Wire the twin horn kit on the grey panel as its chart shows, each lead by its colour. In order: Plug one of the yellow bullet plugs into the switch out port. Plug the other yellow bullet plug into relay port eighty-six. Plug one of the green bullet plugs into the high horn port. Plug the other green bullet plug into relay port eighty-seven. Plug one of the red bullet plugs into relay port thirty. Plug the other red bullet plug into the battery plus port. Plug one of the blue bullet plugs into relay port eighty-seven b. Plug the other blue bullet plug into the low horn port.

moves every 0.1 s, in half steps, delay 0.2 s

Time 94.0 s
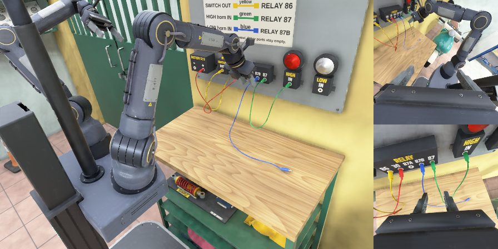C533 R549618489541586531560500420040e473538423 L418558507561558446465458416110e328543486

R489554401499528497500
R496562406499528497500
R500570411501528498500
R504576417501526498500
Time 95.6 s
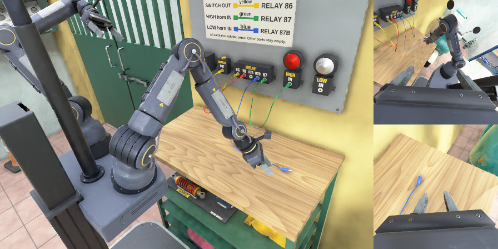C533 R560686432557582489483499402040e491567453 L418558507561558446465459416110e328544486

R554512549
R542498546
R530498533
R516500517
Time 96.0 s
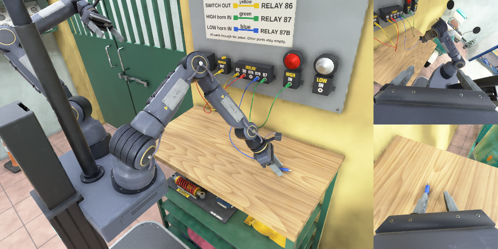C533 R572692440557581485475500403040e495581460 L418558507561558446465459416110e328544486

hold
hold
hold
R503510499
R507520499
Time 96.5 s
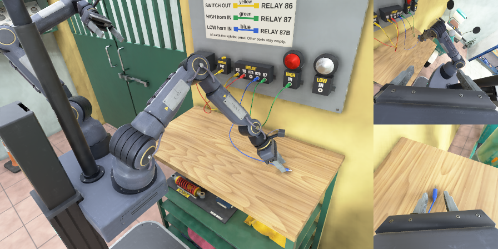C533 R576692444557581485475500403040e495583461 L418558507561558446465458416110e328544486

R507522499
R504516500
R503510499
hold
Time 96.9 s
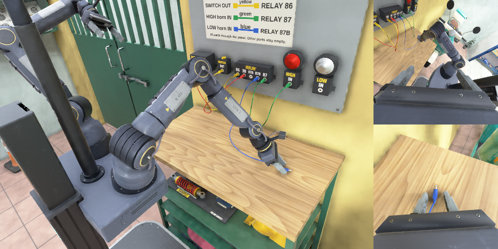C533 R577695444557581485475500403040e496586461 L418558507561558446465458416110e328544486

hold
R501502498500502500460
hold
hold
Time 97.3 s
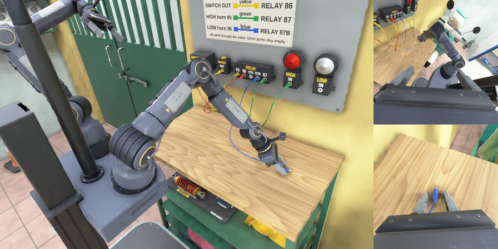C533 R577696444557581486475500403040e497587461 L418558507561558446465458416110e328543486

hold
hold
hold
hold
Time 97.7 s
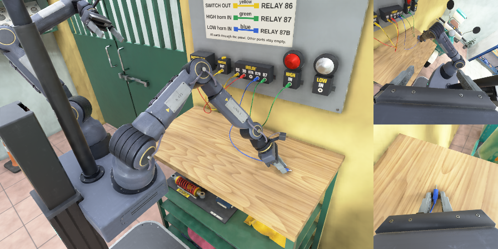C533 R577696444557581485475500403015e496587461 L418558507561558446465458416110e328544486

hold
hold
hold
hold
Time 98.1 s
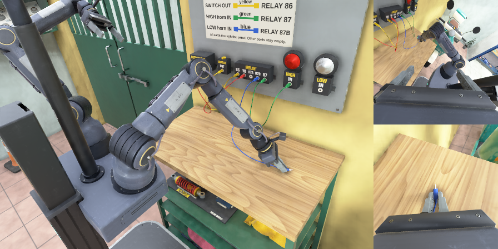C533 R577696444557581485475500403011e497587461 L418558507561558446465458416110e328544486

hold
hold
R486496484
R470488467
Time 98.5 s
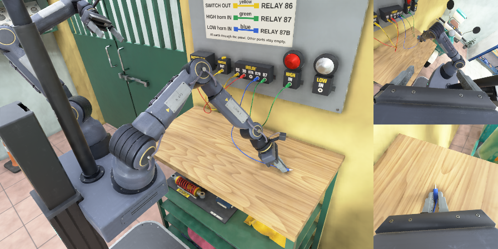C533 R577696444557581485475500403011e497587461 L418558507561558446465458416110e328544486

R452476449
R445466441500496500500
R461450453500482500500
R482434473499470502500
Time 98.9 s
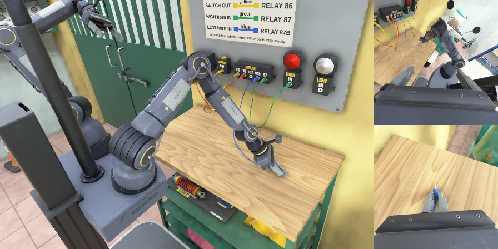C533 R570693436557581486475500403011e496582459 L418558507561558446465458416110e328544486

R505426494499464502500
R519418507501462503500
R530412517501462503500
R539402524501460503500
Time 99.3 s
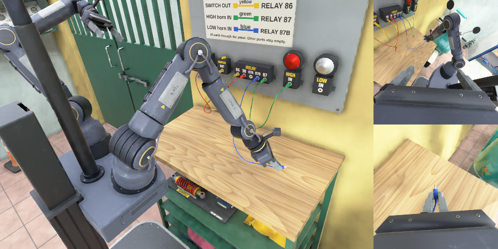C533 R567678432558581498497500400011e496564444 L418558507561557446465458416110e328543486

R544402529501462503500
R548402529499464502500
R551402532500464500500
R551404537500464500500
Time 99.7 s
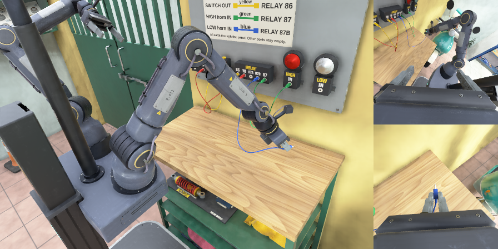C533 R575658437555583514525500403011e496550417 L418558507561557446465458416110e328544486

R553410542502464501500
R556412548501462503500
R558422554499462502500
R555434555500462500500
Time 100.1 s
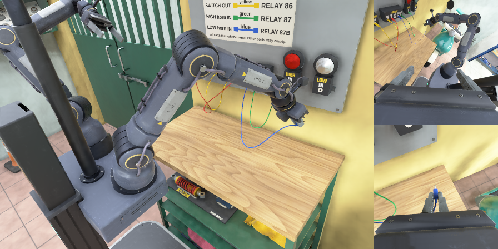C533 R587638445548583527550500413011e498550397 L418558507561558446465458416110e328544486

R555450556500468500500
R554466554500476500500
R544482547500488500500
R532492534
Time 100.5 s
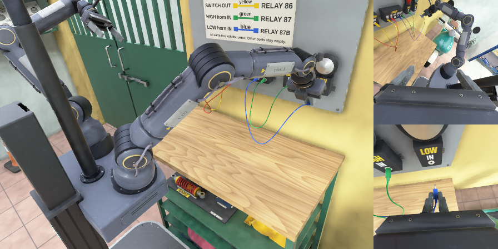C533 R599625456539584538570500429011e507559397 L418558507561558446465459416110e328544486

R518498518501500498500
hold
hold
hold
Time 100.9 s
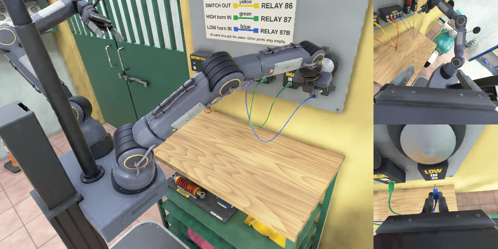C533 R605623463538584539572500431011e513567404 L418558507561558446465459416110e328544486

R504496504
R511494510
R510498512
R508500511
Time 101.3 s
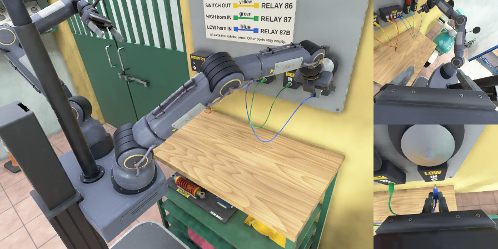C533 R606623463538584539572500431011e514567405 L418558507561558446465459416110e328544486

R506498510
R507500508
R507500508
R509498509
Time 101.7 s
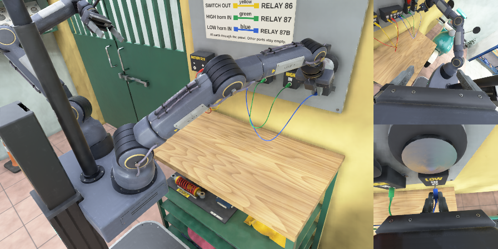C533 R608623466538584539572500431011e515570408 L418558507561558446465458416110e328544486

hold
hold
hold
R506498505
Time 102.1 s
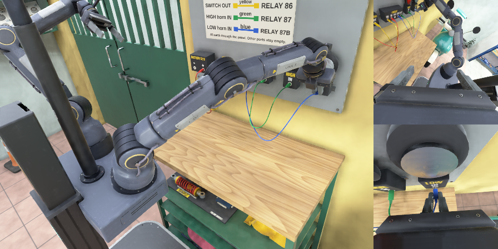C533 R609623467537584539573500431011e517573410 L418558507561558446465459416110e328544486

R511498510
R513500513
R516500517
hold
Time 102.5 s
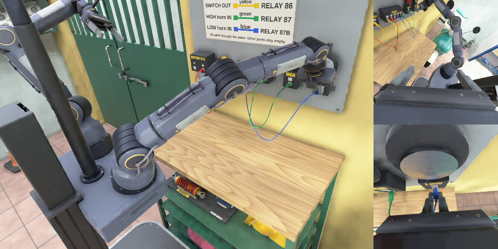C533 R610623467537585539573500431011e517574411 L418558507561558446465459416110e328544486

hold
hold
hold
R503498504
R497498496
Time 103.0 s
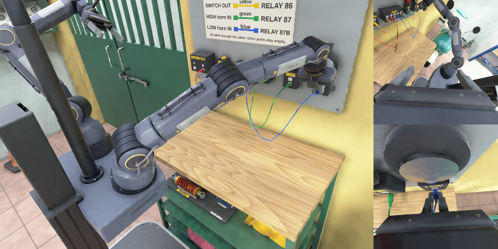C533 R610623468536585538573500431011e518576413 L418558507561558446465459416110e328544486

hold
R496498498
hold
hold
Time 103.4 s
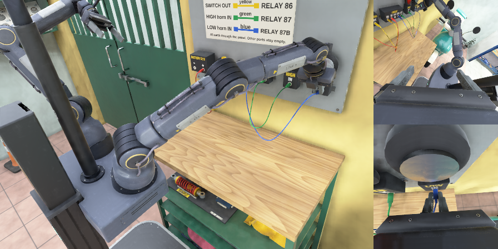C533 R610623468538584539572500431011e517574412 L418558507561558446465458416110e328544486

R496498498500498500517
hold
hold
hold
R496498496
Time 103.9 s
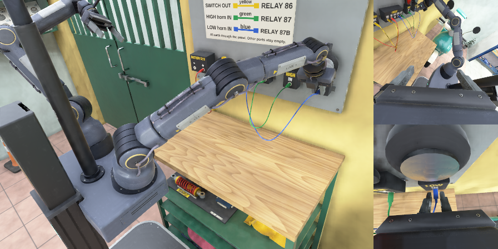C533 R610623468538584539573500431027e517574411 L418558507561558446465458416110e328544486

R482486482
R465474462
R449468445
R440470436500500500532
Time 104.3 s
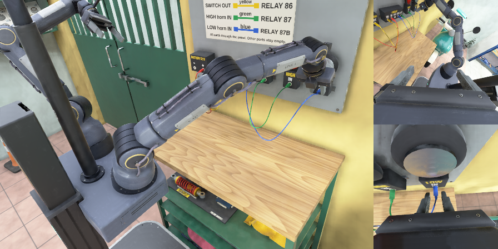C533 R608621465538584539573500431028e516571409 L418558507561558446465458416110e328544486

R437472435
R437474435501500503500
R441476439
R447480445
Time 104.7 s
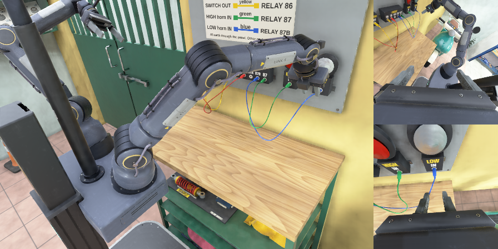C533 R595614452538584540573499431040e505557396 L418558507561558446465458416110e328543486

R459486457
R472490470
R485496486
R494498495
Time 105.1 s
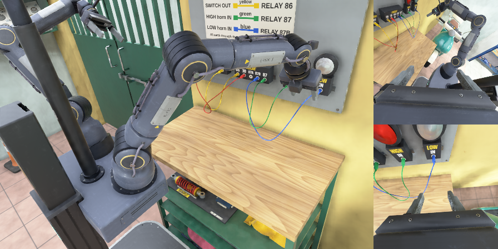C533 R585610442538584540573500431060e494548387 L418558507561558446465458416110e328543486

hold
hold
hold
hold
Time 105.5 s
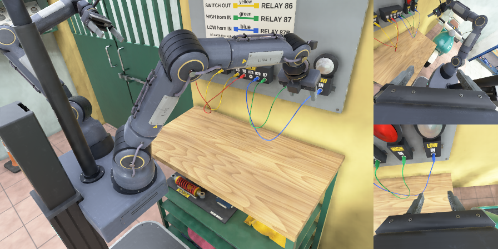C533 R584610440537584540573500431060e492547386 L418558507561558446465458416110e328544486

hold
hold
hold
hold
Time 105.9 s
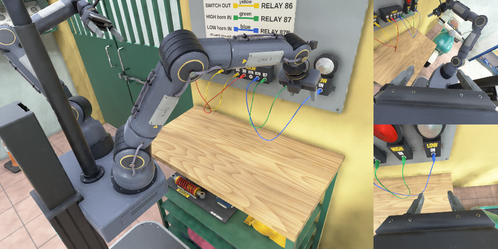C533 R584610440537584540573500431060e492547386 L418558507561558446465459416110e328544486

hold
hold
hold
hold
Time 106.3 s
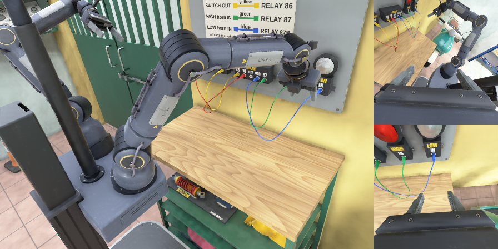C533 R584610440537584540573500431060e492547386 L418558507561558446465459416110e328544486

done
